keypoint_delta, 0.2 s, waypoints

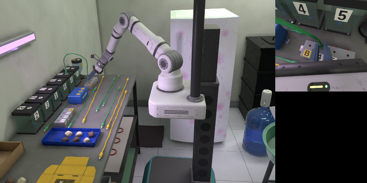R -402 652 1758, -71 69 -16, -22 0 97, 11. Base. Camera 1518, -2 41 91, 100 5 0

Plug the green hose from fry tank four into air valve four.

R499510500499502511504502489 B500500500
